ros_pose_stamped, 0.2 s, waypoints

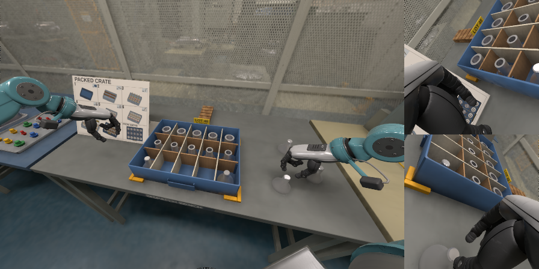R 305 -391 959, 0 0 -100, 87 50 0, 14, tips 15 26 124, 15 68 126, 6 43 74. L 619 180 1017, 0 0 -100, -54 84 0, 20, tips 15 -22 124, 15 -71 125, 7 -43 74. Base. Head -18 41. Camera 156 -26 1350, 71 -24 -66, -31 -95 0
right_pose: {position: {x: 0.3051, y: -0.3910, z: 0.9593}, orientation: {x: 0.499, y: 0.866, z: 0.000, w: 0.001}}
right_gripper: {position: 0.0138}
right_thumb: {thumb_x: 0.0147, thumb_y: 0.0265, thumb_z: 0.1241}
right_index: {index_x: 0.0154, index_y: 0.0675, index_z: 0.1256}
right_middle: {middle_x: 0.0065, middle_y: 0.0431, middle_z: 0.0742}
left_pose: {position: {x: 0.6189, y: 0.1800, z: 1.0166}, orientation: {x: 0.282, y: -0.960, z: 0.001, w: 0.001}}
left_gripper: {position: 0.0199}
left_thumb: {thumb_x: 0.0153, thumb_y: -0.0223, thumb_z: 0.1242}
left_index: {index_x: 0.0153, index_y: -0.0713, index_z: 0.1253}
left_middle: {middle_x: 0.0066, middle_y: -0.0430, middle_z: 0.0736}
base: {forward: 0.0000, left: 0.0000, turn_left: 0.000}
head: {pan: -0.320, tilt: 0.722}

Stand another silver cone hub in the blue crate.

right_pose: {position: {x: 0.3051, y: -0.3910, z: 0.9373}, orientation: {x: 0.499, y: 0.866, z: 0.000, w: 0.001}}
right_gripper: {position: 0.0193}
right_thumb: {thumb_x: 0.0157, thumb_y: 0.0225, thumb_z: 0.1241}
right_index: {index_x: 0.0154, index_y: 0.0705, index_z: 0.1256}
right_middle: {middle_x: 0.0064, middle_y: 0.0432, middle_z: 0.0745}
left_pose: {position: {x: 0.6189, y: 0.1800, z: 1.0165}, orientation: {x: 0.282, y: -0.960, z: 0.001, w: 0.001}}
left_gripper: {position: 0.0197}
left_thumb: {thumb_x: 0.0152, thumb_y: -0.0224, thumb_z: 0.1242}
left_index: {index_x: 0.0152, index_y: -0.0706, index_z: 0.1253}
left_middle: {middle_x: 0.0066, middle_y: -0.0431, middle_z: 0.0738}
base: {forward: 0.0002, left: 0.0001, turn_left: 0.000}
head: {pan: -0.319, tilt: 0.722}
